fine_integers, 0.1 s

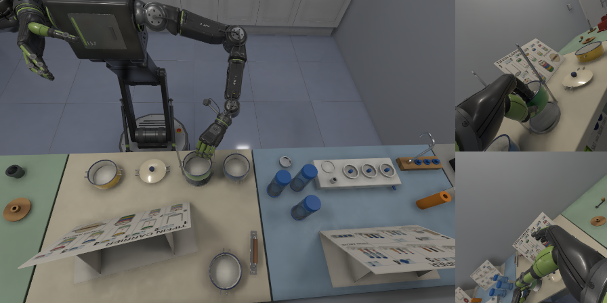R 409 23 1333, 44 87 -23, 85 -49 -18, 96, tips 15 -12 123, 21 106 124, 4 106 125, -13 107 122, -28 104 102. L 506 375 947, 40 -37 -84, -71 45 -54, 5, tips 15 -33 124, 20 -55 126, 4 -51 125, -13 -48 122, -28 -62 109. Base. Camera 948 403 1764, -48 9 -87, 6 100 7
40941,2259,133315,-18078,-8832,-12731,9600,1493,-1206,12306,2112,10565,12424,394,10632,12532,-1255,10668,12163,-2816,10435,10223,50566,37543,94716,-13311,25103,-7941,497,1518,-3296,12416,2029,-5496,12561,417,-5090,12477,-1279,-4811,12201,-2772,-6168,10910,0,0,0

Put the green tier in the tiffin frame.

40947,2265,133316,-18072,-8838,-12745,9600,1492,-1200,12307,2112,10562,12425,393,10631,12533,-1256,10666,12164,-2816,10434,10224,50615,37564,91467,-13294,25093,-7933,0,1371,-4164,12185,2014,-4958,12380,417,-5084,12478,-1191,-4576,12103,-2729,-6152,10904,0,2,-4
